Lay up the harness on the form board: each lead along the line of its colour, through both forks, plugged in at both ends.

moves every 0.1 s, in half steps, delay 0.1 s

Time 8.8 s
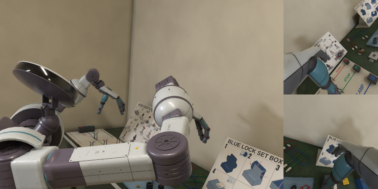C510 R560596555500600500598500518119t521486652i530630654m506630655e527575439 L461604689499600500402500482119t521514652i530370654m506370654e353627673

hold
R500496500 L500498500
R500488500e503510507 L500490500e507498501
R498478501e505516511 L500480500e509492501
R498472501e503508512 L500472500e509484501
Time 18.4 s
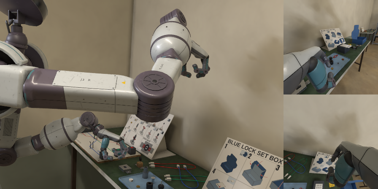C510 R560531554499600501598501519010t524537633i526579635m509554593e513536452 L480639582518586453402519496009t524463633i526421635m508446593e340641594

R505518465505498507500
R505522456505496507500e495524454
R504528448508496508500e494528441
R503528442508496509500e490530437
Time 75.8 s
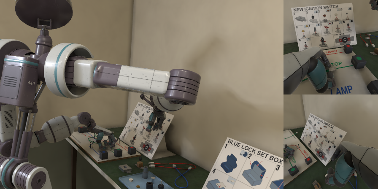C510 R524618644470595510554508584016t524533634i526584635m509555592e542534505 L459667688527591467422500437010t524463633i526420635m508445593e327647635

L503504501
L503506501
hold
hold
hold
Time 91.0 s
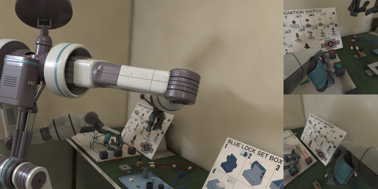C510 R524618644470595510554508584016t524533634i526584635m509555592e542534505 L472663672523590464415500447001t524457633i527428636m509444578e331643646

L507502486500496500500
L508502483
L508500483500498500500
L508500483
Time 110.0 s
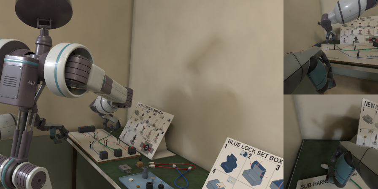C510 R455661777491593535600507507009t524537633i526579636m508554593e483577658 L385662698549586491453518414009t524463634i526421635m508446593e267628597

R501512497514496512500
R501514497512496512500
R503512497511496510500
R503510497510498509500
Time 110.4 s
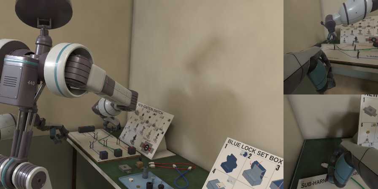C510 R455663777484589542599513510009t524537633i526579636m508554593e489580653 L385662698549586491453518414009t524463634i526421635m508446593e267628597

R499508498
hold
R500500500
hold
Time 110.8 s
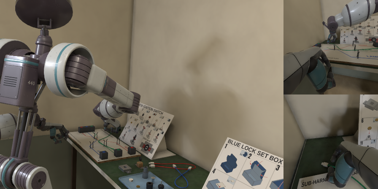C510 R455664777481587545598515511009t524537633i526579636m508554593e490581652 L385662698549586491453518414009t524463634i526421635m508446593e267628597

hold
hold
hold
R500510504
R500518511e486502508
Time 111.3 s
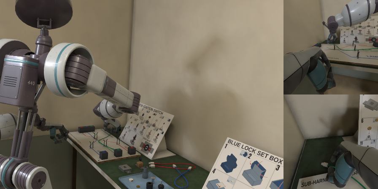C510 R455665777481587545598515511009t524537633i526579636m508554593e490581652 L385662698549587491453518414009t524463634i526421635m508446593e267628597

R497520514
R496512517
R497510514
R498512512t500499501
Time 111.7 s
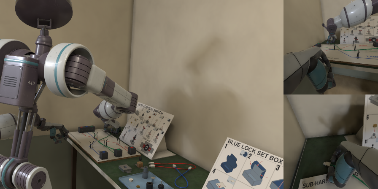C510 R455668780481587545598516511008t525538632i526579635m508554593e486582654 L385662698549587491453518414009t524463634i526421635m508446593e267628597

R497510508
Rt499498502
hold
hold
R497506503
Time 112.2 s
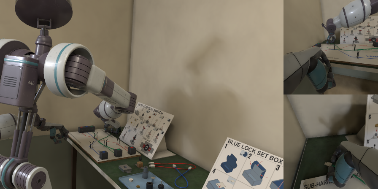C510 R455668781481587545598516511008t525538632i526579635m508554593e485582655 L385662698549587491453518414009t524463634i526421635m508446593e267628597

R496502506t499497502
R496498506
R496496506t499497502
hold
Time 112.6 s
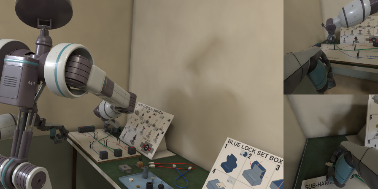C510 R455667782481587545598516511010t524536634i526579635m508554593e484582655 L385662699549587491453518414009t524463634i526421635m508446593e267628597

hold
Rt499500500
hold
Rt500503499i500498500
Rt501506499i501495500
hold
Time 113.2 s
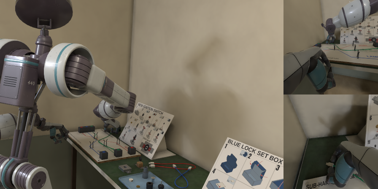C510 R455667782481587545598516511009t524537634i526578635m508554593e484582655 L385662699549587491453518414009t524463634i526421635m508446593e267628597

Ri500495500
Rt500502500i500495500
R500502500t500502500i501495500
Rt500499499i500499499
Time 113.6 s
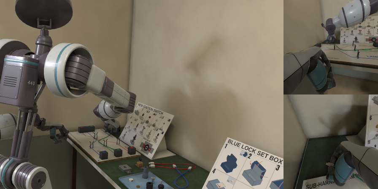C510 R455667782481587545598515511002t524541634i527572636m508554593e484582655 L385662698549587491453518414009t524463634i526421635m508446593e267628597

Rt500502497i500497497m500500497
Rt501505496i501495496m500499496
Rt501506497
Rt501506499i501494498m500500496
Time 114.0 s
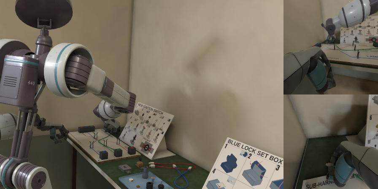C510 R455667782481587545598515511001t524542632i527572635m508554590e484582655 L385662699549587491453518414009t524463634i526421635m508446593e267628597

Rm500500496
Rm500500496
R502500499t500506498i501493497m500500496
R505496502501500497500m500500496
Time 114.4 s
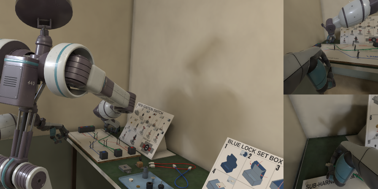C510 R455667782481587545598515511000t524542633i527572636m508554585e484582655 L385662698549586491453518414009t524463634i526421635m508446593e267628597

R509492507502502495500
R513492510502502495500t501506498m501500497
R516498511502502495500
R515502509503502492500m500501498
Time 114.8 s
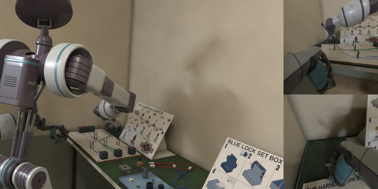C510 R457666784485587547599512510000t524543633i527572636m509554581e483581656 L385662699549587491453518414009t524463634i526421635m508446593e267628597

R509504507503504492500
R507504506504504494500m500502499
R503504503504504494500
R501506502503504492500
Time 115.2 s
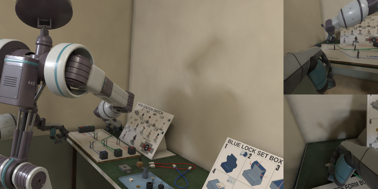C510 R460666785490587549599507508001t524543633i527572636m509555579e481582657 L385662699549587491453518414009t524463634i526421635m508446593e267628597

R501506502503504492500
R503506501504504494500
R500506500504502494500e489498505
hold
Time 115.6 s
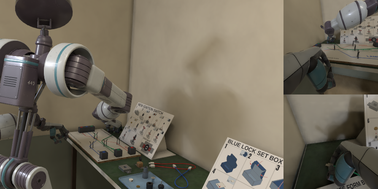C510 R460668785496586552600501505001t524543633i527572636m509556579e478582658 L385662698549587491453518414009t524463634i526421635m508446593e267628597

hold
hold
hold
Rt501504499i501494497
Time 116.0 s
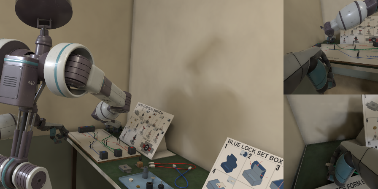C510 R460668785497585552600501505001t524543633i527572636m509556579e478582658 L385662698549587491453518414009t524463634i526421635m508446593e267628597

Rt500501500i500498499
Rt500499500i500501500
hold
Rt500499500i500501500
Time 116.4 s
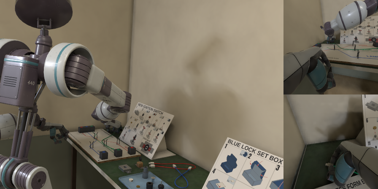C510 R460668785497585552600501505003t524541633i527573636m509556579e478582658 L385662698549587491453518414009t524463634i526421635m508446593e267628597

Rt500499500i500501500
Rt500497500i499503500
Rt500493501i499508499m500499504
Ri499506499m500500507
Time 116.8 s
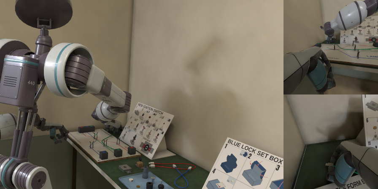C510 R460668785497585552600501505006t524539633i526575636m509556579e478582658 L385662698549587491453518414009t524463634i526421635m508446593e267628597

Rt500498500m499500507
Rm499500507
Ri500499500m500499506
Rm500499505
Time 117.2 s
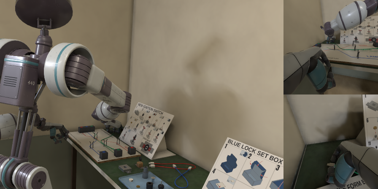C510 R460668785497586552600501505011t524537633i526580635m508555588e478582658 L385662698549587491453518414009t524463634i526421635m508446593e267628597

Rt500499501
Rm500500502
hold
hold
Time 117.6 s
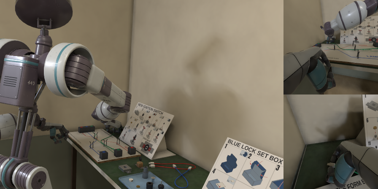C510 R460668785497586552600501505010t525537633i526579635m509554593e478582658 L385662698549587491453518414009t524463634i526421635m508446593e267628597

hold
R499500498497502499500t499499500
R499500494497504499500
R499502492497506499500
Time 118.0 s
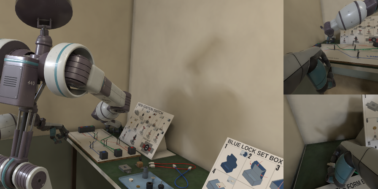C510 R460668785497586551600501504010t525537633i526579635m509554593e477582658 L385662699549587491453518414009t524463634i526421635m508446593e267628597

R501504491496506500500
R499506492496504500500
R499506492497502497500
R499506494t496498501
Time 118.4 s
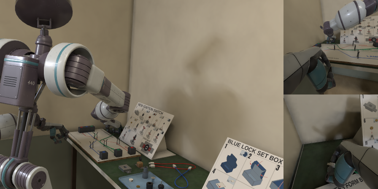C510 R461668783499587548600501500009t527537633i526579635m509554593e476582658 L385662698549587491453518414009t524463634i526421635m508446593e267628597

R498506496499500498500t495497501
hold
Rt494497500
hold
Rt494497500
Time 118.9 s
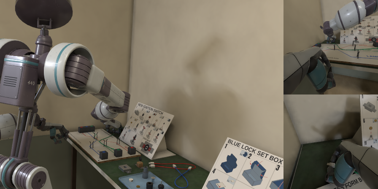C510 R461668783499588548600501499009t526537633i526579635m509554593e476582659 L385662698549587491453518414009t524463634i526421635m508446593e267628597

Rt496499500i500498500
R495502498t498502500i501495500
R495498498
Rt498502501i501495500
Rt498502501i500495500
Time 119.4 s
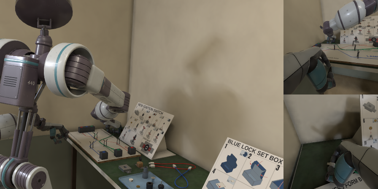C510 R460668783500588548600501499004t526540632i527575635m509554593e476582659 L385662698549587491453518414009t524463634i526421635m508446593e267628597

Rt498503500i500495500
Rt499499500i500499500
Rt499502499i500498498m500500499
Rt500504498i501495497m500499496
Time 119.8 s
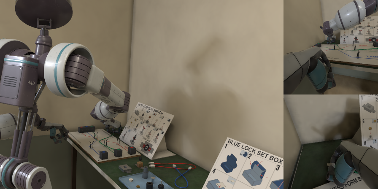C510 R460668783500588548600500500002t525541633i527572636m509554593e476582659 L385662698549587491453518414009t524463634i526421635m508446593e267628597

R500500500t500506497i501494496
Ri501494497m500500496
Rt500504499i501495498m500500496
Rt500502500i501496499m500500496
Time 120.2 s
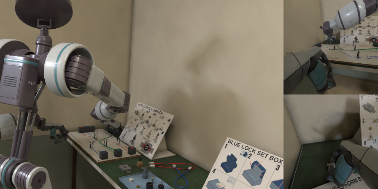C510 R460668783500588548600500500000t525542632i527572635m509554588e476582659 L385662699549586491453518414009t524463634i526421635m508446593e267628597

R500498500t500503500m500500496
R500492500t500506498i501493497m500500496
R499482498503498501500t500508497i501492496m500500496
R497478499507498501500
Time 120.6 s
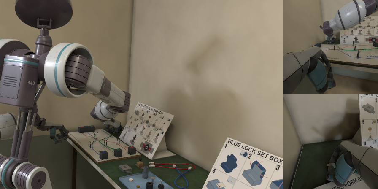C510 R460666783500587549600500501000t524542633i527571636m509554582e478581658 L385662699550586491453518414009t524463634i526421635m508446593e267628597

R497478497509498501500t501508497i502491495m500501497
R493478499507496501500
R496476500509496501500m500502498e526488495
R496476500510496502500e525488493
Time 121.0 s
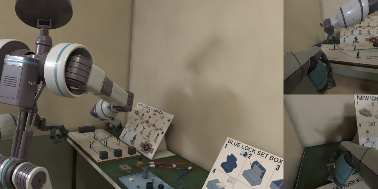C510 R459660783498584555600500503001t525542633i527571636m509555579e483580657 L385662698550586491453518414009t524463634i526421635m508446593e267628597

R493478499510496502500e527492491
R496472500512494502500e526492489
R492476497514494503500
R493470499514494503500e526508480
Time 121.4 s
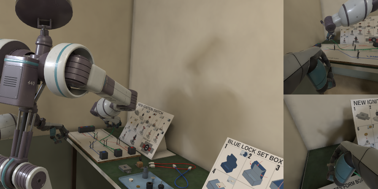C510 R458654783495578562600501507001t525542633i527571636m509556579e488578654 L385662699550586492453518414009t524463634i526421635m508446593e267628597

R492474497514494503500e524524474
R488470498517492504500t501510496i502489494e522530471
R486464497517492504500t501512495i502487493e522530471
R479460496517490504500t502513495i503485492e522522475
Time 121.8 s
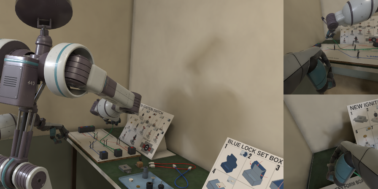C510 R455648783490572569599502511001t525542633i527571636m509556579e493583649 L385662699550586491453518414009t524463634i526421635m508446593e267628597

R471460493519488503500t502515493i503484490e519524474
R460454493519488505500t502517492i503482489e511536469
R452458490518488505500t502518491i499482488e501548467
R445462489515486504500e500538476
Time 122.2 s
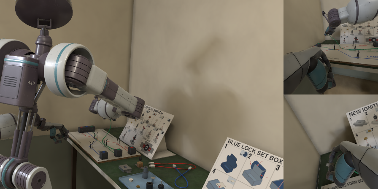C510 R446637781481562576598503521000t524543633i528571636m509556579e496590643 L385662698549586491453518414009t524463634i526421635m508446593e267628597

R438464487515484504500e501516487
R430472484512484503500t504516492i503483489e495518489
R426480480509482505500t504517492e486536482
R425490478506482504500t504515493i503484490
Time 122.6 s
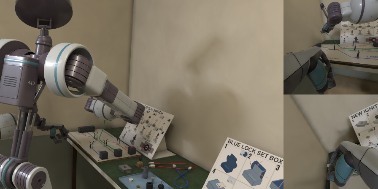C510 R433631779472555579595503531000t524543633i528571636m509556579e495596640 L385662699549587491453518414009t524463634i526421635m508446593e267628597

R428490479508484503500t504517492i503482489
R430496478506484504500t504516492i504483489
R434502478503484503500t503514493i503486491e492510497
R450500485503488501500t502510496i502489494m500500499e496504502
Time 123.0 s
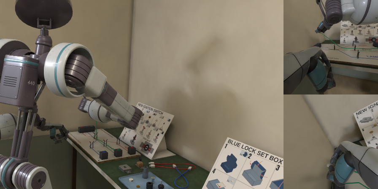C510 R416629773460551576590504544001t524542633i527571636m509556579e492599638 L385662698549587491453518414009t524463634i526421635m508446593e267628597

R465500489503490501500t502508497i502491495e496502502
R482504495
hold
hold
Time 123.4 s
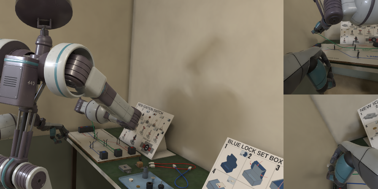C510 R411629772457550575588503548001t525542633i527571636m509556578e491600639 L385662699549586492453518414009t524463634i526421635m508446593e267628597

hold
hold
R501500506501504497500
R501502513504510494500
